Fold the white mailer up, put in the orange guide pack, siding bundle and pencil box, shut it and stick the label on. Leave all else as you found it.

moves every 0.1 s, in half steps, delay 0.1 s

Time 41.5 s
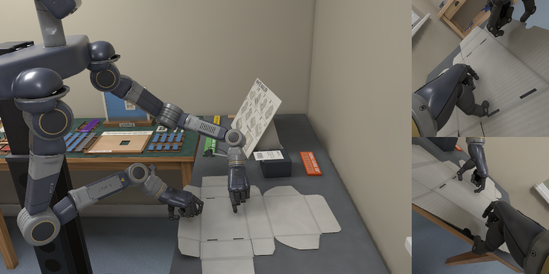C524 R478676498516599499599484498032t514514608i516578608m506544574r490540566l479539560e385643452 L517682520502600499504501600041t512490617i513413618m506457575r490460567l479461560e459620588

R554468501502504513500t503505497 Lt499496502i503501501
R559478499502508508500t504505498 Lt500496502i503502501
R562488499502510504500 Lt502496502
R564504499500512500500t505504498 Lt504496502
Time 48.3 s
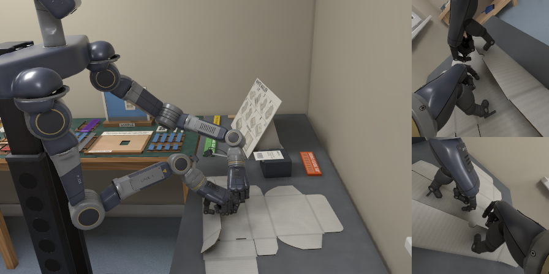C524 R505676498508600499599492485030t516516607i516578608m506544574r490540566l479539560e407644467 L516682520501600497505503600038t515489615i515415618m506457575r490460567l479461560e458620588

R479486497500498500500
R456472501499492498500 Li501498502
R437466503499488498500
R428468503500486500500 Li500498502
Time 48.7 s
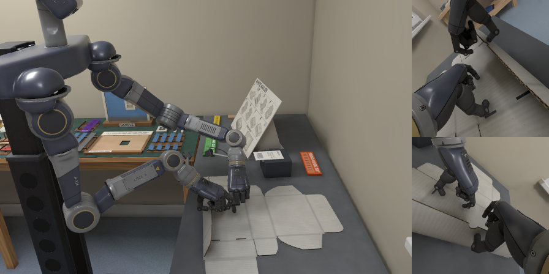C524 R496671498509600499599491489029t517517607i516578608m506544574r490540566l479539560e401645463 L517682520501600497505503600039t516489615i516415618m506457575r490460567l479461560e458620588

R429470500500486500500t499499500
R448476465500506500500
R471482421501532502500
R485492394501546502500 Li500498502
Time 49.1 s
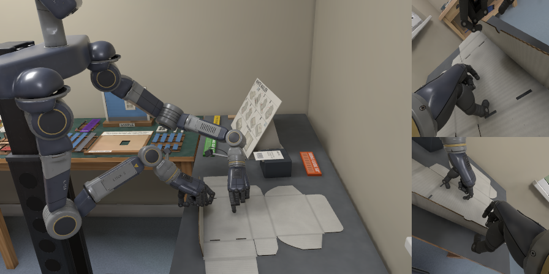C524 R484664490509600499598491483030t516516607i516578608m506544574r490540566l479539560e390644457 L517682520501600497505503600039t516489615i516415618m506457575r490460567l479461560e458620588

R487502384499550503500 Li499498502
R487508384499550503500
R488508391501548502500
R489508412500540500500 Li499497502
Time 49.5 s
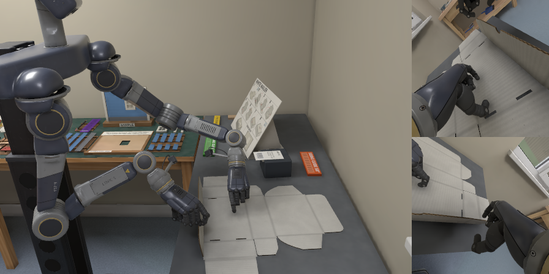C524 R481665468507600497588492452030t516516607i516578608m506544574r490540566l479539560e385644456 L516682520501600497505503600039t516490615i515415618m506457575r490460567l479461560e458620588

R493506439498528501500 Li500497501
R500504467498514501500
R503504488
hold
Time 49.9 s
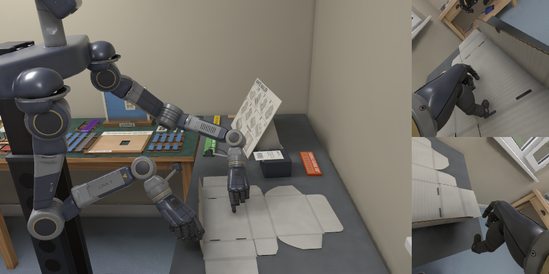C524 R479665456507600495578492438030t516516607i516578608m506544574r490540566l479539560e383643457 L516682520501600497505503600039t516489615i515415618m506457575r490460567l479461560e458620588

Li500497502
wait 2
R510502526501488502500 L494540501
R518500556500474500500 L489542501
R524498584500460500500 L487544502
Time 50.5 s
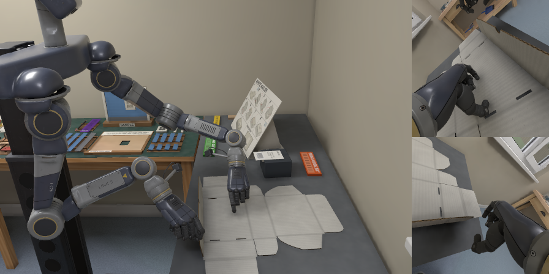C524 R480665460507600496582492443030t516516607i516578608m506544574r490540566l479539560e384643456 L516682520501600497505503600039t515490615i515415618m506457575r490460567l479461560e458621588

R528496602500450500500 Li500496502
R530496610500444500500 L489544501t498498502
R530498610500444500500 Li501496502
R525510594500452500500 Li502496502
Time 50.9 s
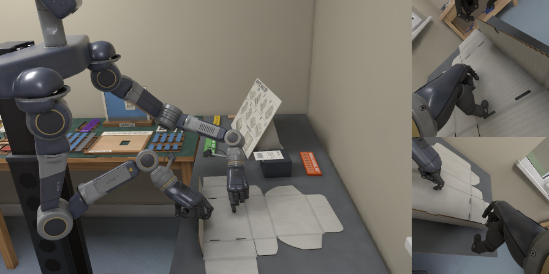C524 R485664483508600498597491478030t516516607i516578608m506544574r490540566l479539560e391644458 L516682520502600497505503600039t514489615i514415618m506457575r490460567l479461560e457621588

R520524575502462499500
R514534540502478499500 Lt499498502
R511534510 Li502495502
R523518498501504502500 Li503495502
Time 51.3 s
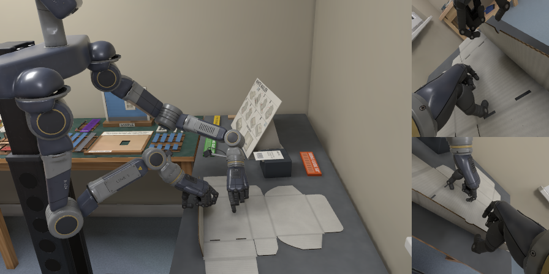C524 R488668497509600499600491501030t516516607i516578608m506544574r490540566l479539560e393645459 L516682520502600497504503600039t514489615i514415618m506457575r490460567l479461560e457621589

R542500495501510502500 Lt500497502
R551496496501510502500
R551502496501510502500
R551510496500510500500e534498526
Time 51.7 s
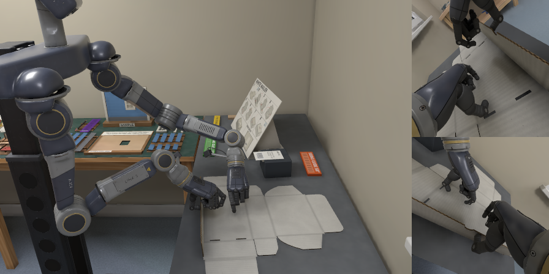C524 R495670497508600499600492496030t516516607i516578608m506544574r490540566l479539560e399645462 L516682520502600497504503600039t515489615i515415618m506457575r490460567l479461560e457621589

R549518497500510500500
R541526498500508500500 Li503495502
R536530496
R528530498
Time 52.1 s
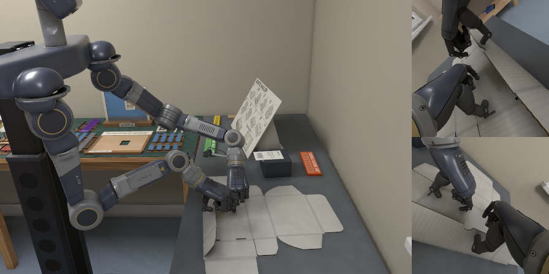C524 R505673496508600499599492489030t515516607i516578608m506544574r490540566l479539560e407644467 L516682520502600497504503600038t515489615i515414618m506457575r490460567l479461560e457621589

R523532498t501501500
R521538497500502500500
R520542495t502503499 Lt501498502
R517542494t503504499 Li502498501
